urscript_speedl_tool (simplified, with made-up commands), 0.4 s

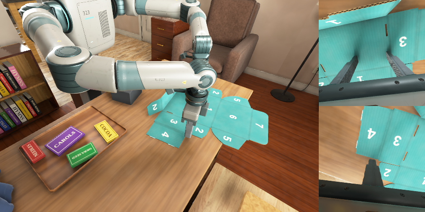R 121 490 404, 0 100 0, 37 0 93, 0. L 199 507 672, 7 100 -4, 50 0 87, 90. Base. Camera 522, 1 66 76, 100 -2 0

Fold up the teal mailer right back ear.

right: speedl(in_tool([-0.065, 0.019, 0.041, 0.00, 0.00, -0.14]), a=5)
right: rq_move(255)
left: speedl(in_tool([-0.022, -0.007, -0.007, -0.01, -0.10, -0.14]), a=5)
left: rq_move(76)
set_base([0.000, 0.000, 0.000])
